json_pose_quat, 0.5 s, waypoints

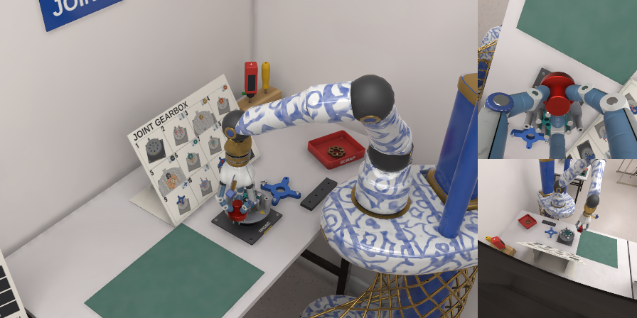R 454 -20 152, 1 1 -100, 61 -79 0, 22, tips 0 -19 147, 17 10 146, -16 10 146. Base. Camera 662 1025 1148, -16 -77 -62, -98 20 0
{"arm": {"position": [0.454, -0.020, 0.152], "rotation": [0.003, -0.946, -0.325, -0.004], "gripper": 0.022, "thumb": [0.000, -0.019, 0.147], "index": [0.017, 0.010, 0.146], "middle": [-0.016, 0.010, 0.146]}, "base": [0.000, 0.000, 0.000]}

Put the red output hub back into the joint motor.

{"arm": {"position": [0.409, -0.112, 0.149], "rotation": [0.001, -0.946, -0.324, 0.000], "gripper": 0.007, "thumb": [0.000, -0.005, 0.140], "index": [0.002, 0.001, 0.138], "middle": [-0.001, 0.001, 0.137]}}
